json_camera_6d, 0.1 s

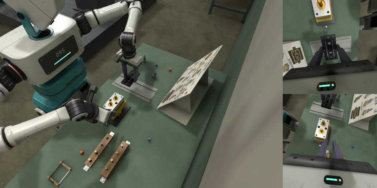R -145 90 839, 27 14 95, 89 33 -31, 22. L -62 -96 1014, 0 60 80, -86 -41 31, 58. Base. Camera 882, 1 -60 -80
{"right": {"position": [-0.145, 0.090, 0.839], "rotation": [0.360, -0.933, 0.032, 0.892, 0.333, -0.305], "gripper": 0.022}, "left": {"position": [-0.062, -0.096, 1.014], "rotation": [-0.512, 0.684, -0.520, -0.859, -0.410, 0.307], "gripper": 0.058}, "base": [0.000, 0.000, 0.000]}

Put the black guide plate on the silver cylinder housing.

{"right": {"position": [-0.136, 0.131, 0.823], "rotation": [0.351, -0.917, 0.192, 0.914, 0.291, -0.283], "gripper": 0.022}, "left": {"position": [-0.083, -0.081, 0.970], "rotation": [-0.512, 0.682, -0.521, -0.859, -0.410, 0.307], "gripper": 0.048}, "base": [0.000, 0.000, 0.000]}
